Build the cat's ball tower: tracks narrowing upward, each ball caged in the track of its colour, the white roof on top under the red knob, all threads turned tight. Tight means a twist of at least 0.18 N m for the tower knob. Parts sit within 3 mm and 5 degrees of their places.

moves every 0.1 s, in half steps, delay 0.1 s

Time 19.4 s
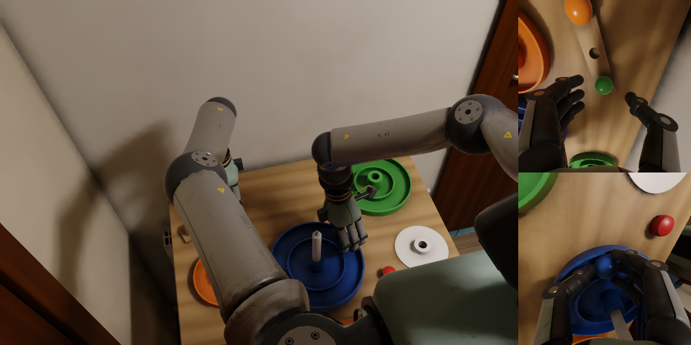C553 R530768398513596477547473416030t500478644i523517645m500526647r477515645e577656387 L455760429500600500478500598061t500540645i523461647m500461647r477461647e462654362

hold
R502498496t500507498i500500501m500489497
R502496496t500502499i500500501m500496499
R503494499t500499500i500501500m500501500
R503492499r500501500
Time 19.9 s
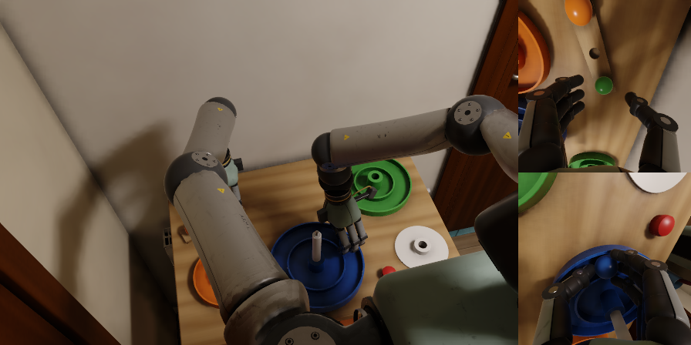C553 R530768398513596477547473416031t500478644i523517645m500527647r477515645e577656387 L455760429500600500478500598061t500540645i523461647m500461647r477461647e462654362

R504492497t500499500i500501499m500501500r500502500
R504488497t500499500i500502500m500501500
R504472500t500497500i500503500m500503500r500504500
R509456505t500493500i500508501m500506500r500510501
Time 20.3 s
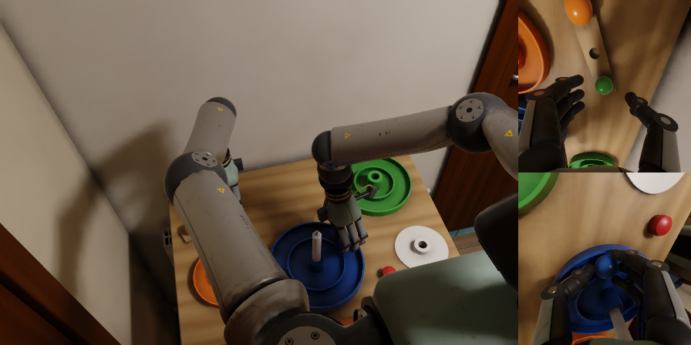C553 R530767398513596477547473416035t500476644i523518644m500528647r477517645e577655387 L455760429500600500478500598061t500540645i523461647m500461647r477461647e462654362

R519448524504504502500t500490500i500513501m500508499r500514501
R529448546507508504500t500488500i500515501m500510499r500516501
R543462567509512505500t500487500i500515501m500510499r500516501
R548478579511512504500t500490500i500511501m500507500
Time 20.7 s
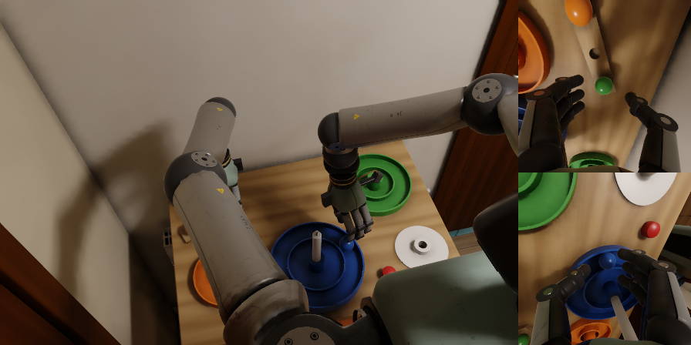C553 R532758402512597479546476414047t500469645i523527645m500534647r477527646e584648392 L455760429500600500478500598061t500540645i523461647m500461647r477461647e462654362

R550486583511514504500m500503500
R549486582511514504500r500503500
R549488582513514505500i500502500m500499500
R549490582513514505500
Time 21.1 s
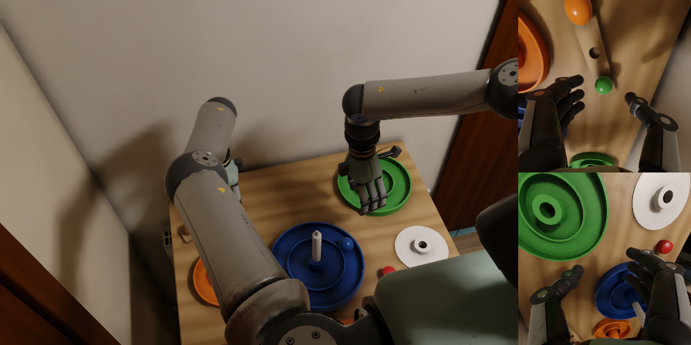C553 R543753422506599486537485408066t500459645i523540646m500542647r477540646e593645395 L455760429500600500478500598061t500540645i523461647m500461647r477461647e462654362

R549498577511514504500
R545510571511512504500
R533522552511512504500
R521524532511512504500
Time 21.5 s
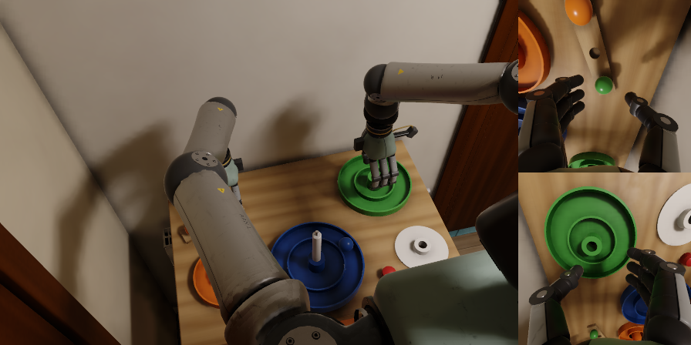C553 R552753440502600495527494404065t500458645i523541646m500541647r477541646e598646396 L455760429500600500478500598061t500540645i523461647m500461647r477461647e462654362

R513516514
hold
hold
hold
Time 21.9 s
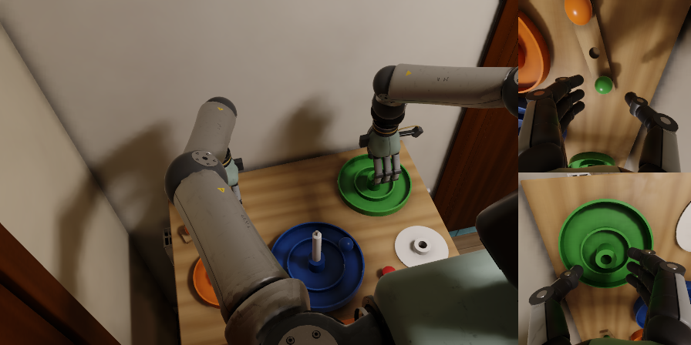C553 R555757445500600499522499403065t500458645i523541646m500541647r477541646e601649397 L455760429500600500478500598061t500540645i523461647m500461647r477461647e462654362

R501498498
hold
R502508496t500504500i500496500m500496500r500496500
R501524494t500507500i500493500m500493500r500493500
